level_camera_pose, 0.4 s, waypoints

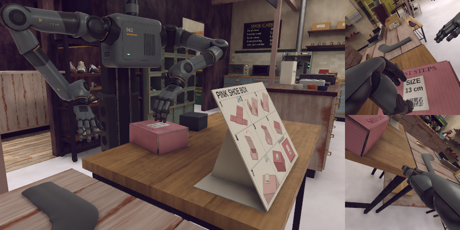R -349 295 953, 1 100 -1, 43 -1 -90, 28, tips 58 103 74, 33 142 97, 6 153 101, -22 144 97. L -41 200 932, -14 99 4, 43 2 90, 43, tips 17 -16 123, 26 -76 125, 6 -77 125, -16 -85 121. Base. Camera 1119, 0 20 98, 100 -1 0
R413574488501600499543499410028t500500500i500500500m500500500r500500500 L490550483486599504543502590043t500500500i500500500m500500500r500500500 B500500500

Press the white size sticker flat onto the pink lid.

Rr500499501 L486549485495600502566502575044i500499500m500499500r501508500
